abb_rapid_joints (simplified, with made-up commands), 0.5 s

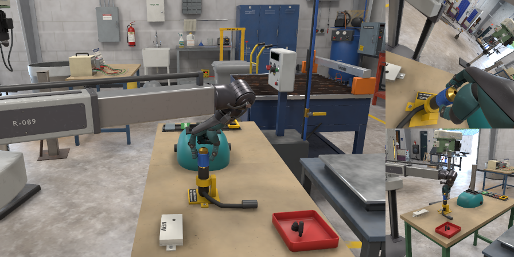R joints -34 90 287 29 -114 -126, 574 444 149, 0 0 -100, -97 24 0, 39, tips 15 20 122, 24 75 123, 6 74 123, -8 32 78, -18 32 70. Torso joints 699. Camera 731 -547 553, -18 94 -30, 98 19 -1
MoveAbsJ [-34.0,90.0,287.3,29.4,-113.6,-125.7], v10, fine, tool0;
g_MoveTo 39.3;
Set_thumb [15.2,20.2,122.1];
Set_index [23.8,74.7,123.1];
Set_middle [5.7,74.3,122.7];
Set_ring [-8.4,31.6,78.1];
Set_little [-18.5,32.4,70.2];
Set_torso [699.2];

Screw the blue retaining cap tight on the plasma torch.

MoveAbsJ [-34.0,90.0,287.6,29.4,-113.6,-125.3], v10, fine, tool0;
g_MoveTo 28.8;
Set_thumb [15.2,25.2,122.1];
Set_index [23.8,68.7,123.1];
Set_middle [6.7,70.3,122.7];
Set_ring [-9.1,30.9,77.0];
Set_little [-18.2,32.6,70.0];
